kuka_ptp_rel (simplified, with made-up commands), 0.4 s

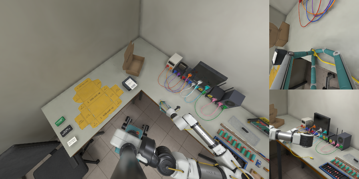R joints 113 82 -123 137 -124 29 27, 480 -142 16, 57 51 -65, -48 -43 -76, 7, tips 0 -7 197, 12 4 199, -10 3 198. Torso joints 233. Base. Camera 160 14 930, 34 16 -93, 42 -91 -1

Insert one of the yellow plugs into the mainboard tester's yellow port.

PTP_REL {A1 1.20, A2 0.72, A3 0.63, A4 0.44, A5 2.86, A6 1.08, A7 -1.97}
GRIP(0.0)
SET_thumb({thumb_x 0.0, thumb_y -1.0, thumb_z -0.3})
